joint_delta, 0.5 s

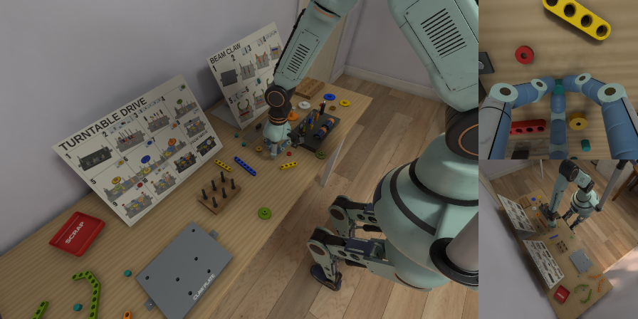R joints -10 30 118 -5 21 -41, 386 75 735, 0 0 -100, 57 82 0, 10, tips 0 -13 146, 12 7 146, -10 6 146. Torso joints 193. Base. Camera 95 562 1355, 46 -46 -76, -76 -65 -6

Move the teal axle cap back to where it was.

R500500500500500503521t500486500i512507500m487507500 B500500500
